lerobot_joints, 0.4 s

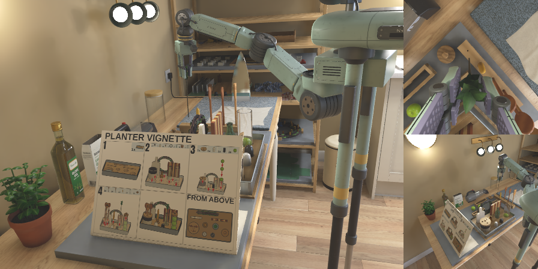R joints 32 117 -86 48 -76 105 -139, 868 -66 318, 11 -3 -99, -38 -93 -1, 25. Torso joints 617. Base. Camera -116 1152 625, 56 -74 -37, -81 -58 -7
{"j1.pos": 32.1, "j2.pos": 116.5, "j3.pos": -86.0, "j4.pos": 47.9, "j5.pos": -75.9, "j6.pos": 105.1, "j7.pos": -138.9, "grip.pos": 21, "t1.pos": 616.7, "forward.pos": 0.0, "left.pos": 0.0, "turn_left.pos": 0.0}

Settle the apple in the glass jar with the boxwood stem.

{"j1.pos": 49.9, "j2.pos": 119.3, "j3.pos": -74.6, "j4.pos": 71.2, "j5.pos": -66.4, "j6.pos": 104.5, "j7.pos": -126.5, "grip.pos": 11, "t1.pos": 616.7, "forward.pos": 0.0, "left.pos": 0.1, "turn_left.pos": 0.0}
